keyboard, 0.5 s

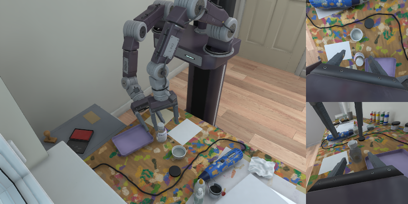R -31 756 706, 47 44 -76, -85 0 -53, 79. L 21 691 652, 10 99 -12, -94 6 -33, 85. Camera 817, -3 65 76, 100 5 0

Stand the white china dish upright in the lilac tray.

R> a58 r25 w70 L> d38 f28 s42 k15 e13 l2
